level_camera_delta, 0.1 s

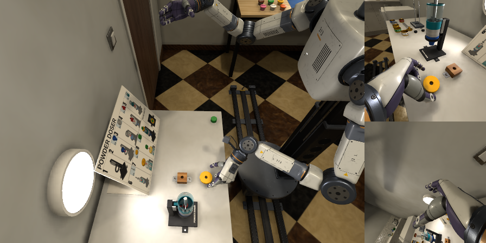R -29 392 779, -5 -10 -99, -100 0 5, 96, tips 15 -12 123, 21 106 124, 4 106 125, -13 107 122, -28 104 102. L 111 887 337, -58 80 13, 21 0 98, 53, tips 15 0 125, 15 -93 125, 6 -43 74, -10 -40 66, -21 -39 60. Camera 1734, -2 81 58, 100 2 0

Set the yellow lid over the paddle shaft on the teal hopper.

R500500500 L492517501500500500501t500500500i500500500m500500500r500500499l499499499
